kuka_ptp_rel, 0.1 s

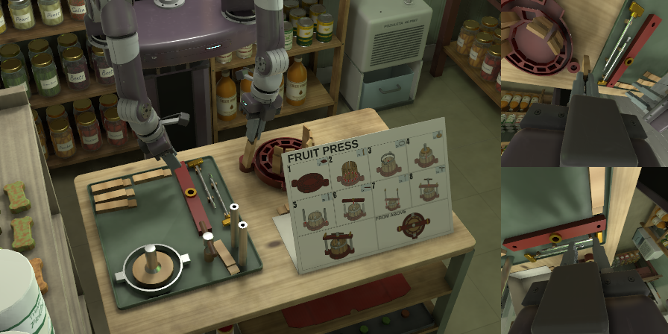R joints 1 30 40 94 46 30 45, 387 -116 980, -10 36 -93, -100 -3 9, 31. L joints -8 38 7 113 29 24 -8, 425 94 1040, -1 -19 -98, 17 -97 19, 7. Torso joints 859. Base. Camera 1648 -334 2173, -68 23 -69, 32 95 1

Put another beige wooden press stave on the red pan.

R: PTP_REL {A1 -0.53, A2 2.76, A3 -2.70, A4 1.85, A5 -10.52, A6 -2.38, A7 10.29}
L: PTP_REL {A1 0.00, A2 0.56, A3 -0.15, A4 -0.05, A5 -6.28, A6 -0.23, A7 6.53}
L: GRIP(0.0)
